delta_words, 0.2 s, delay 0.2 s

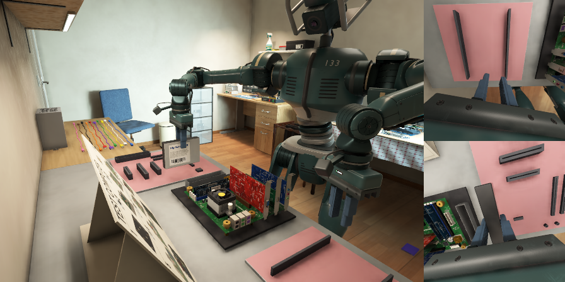R -114 296 884, 0 100 0, -52 -1 85, 26. L 279 313 452, 1 100 0, -29 0 96, 24. Base. Camera 443, 0 31 95, 100 -1 0

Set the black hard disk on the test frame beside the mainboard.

R right 77 down 4 near 58 close 26 L right 0
